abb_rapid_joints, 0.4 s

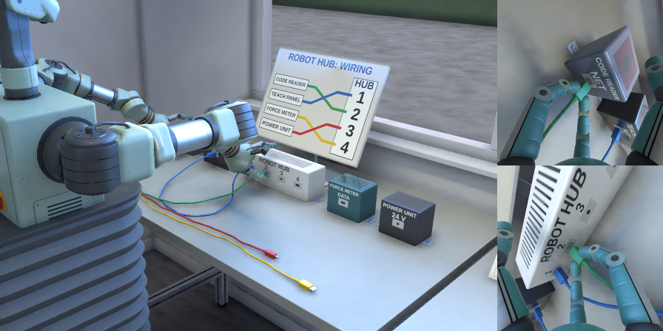R joints 89 -1 -115 67 -149 67 74, 708 39 51, 70 -1 -71, -71 3 -70, 69, tips 0 -101 135, 13 -2 144, -14 -1 144. L joints 93 51 -123 69 -109 23 30, 710 447 50, 71 -3 -70, 70 -1 71, 68, tips 0 100 135, 13 0 143, -13 0 143. Torso joints 368. Base. Camera -387 -1048 692, 65 67 -37, 72 -70 0
T_ROB_R: MoveAbsJ [89.2,-0.8,-114.7,66.6,-148.9,67.2,73.5], vmax, fine, tool0;
T_ROB_R: g_MoveTo 69.2;
T_ROB_R: Set_thumb [0.0,-101.3,134.5];
T_ROB_R: Set_index [12.9,-1.7,143.8];
T_ROB_R: Set_middle [-13.5,-1.0,143.8];
T_ROB_L: MoveAbsJ [93.2,51.1,-122.8,69.5,-109.1,22.8,29.5], vmax, fine, tool0;
T_ROB_L: g_MoveTo 68.3;
T_ROB_L: Set_thumb [0.0,100.0,134.9];
T_ROB_L: Set_index [13.2,-0.4,143.2];
T_ROB_L: Set_middle [-13.2,0.1,143.5];
Set_torso [368.1];
Set_base [0.0,0.0,0.0];

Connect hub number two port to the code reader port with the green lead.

T_ROB_R: MoveAbsJ [88.6,-1.2,-114.3,64.0,-148.0,65.8,72.1], vmax, fine, tool0;
T_ROB_R: g_MoveTo 71.3;
T_ROB_R: Set_thumb [0.0,-101.4,134.4];
T_ROB_R: Set_index [-14.1,-4.0,127.9];
T_ROB_R: Set_middle [14.3,-4.6,126.8];
T_ROB_L: MoveAbsJ [92.7,50.0,-122.4,67.1,-105.5,22.4,26.1], vmax, fine, tool0;
T_ROB_L: g_MoveTo 68.8;
T_ROB_L: Set_thumb [0.0,100.2,134.8];
T_ROB_L: Set_index [-13.6,2.8,127.4];
T_ROB_L: Set_middle [13.8,3.8,127.8];
Set_base [0.2,0.0,0.0];
